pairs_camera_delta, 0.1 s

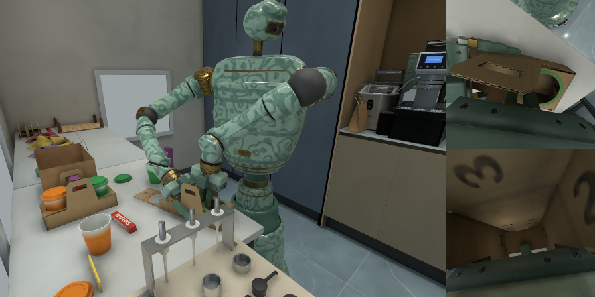R -87 201 764, 68 70 -19, 51 -27 82, 96. L -59 177 740, -15 92 35, 85 30 -43, 11. Base. Camera 456, 1 -95 -32

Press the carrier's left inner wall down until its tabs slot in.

R: position x=+2 y=+5 z=+2 rotation rx=-0.3 ry=+0.8 rz=-1.6 grip=-1 | L: position x=-1 y=+6 z=+3 rotation rx=+0.3 ry=+0.1 rz=+0.0 grip=-2 | base forward=+0 left=+0 turn_left=+0.0
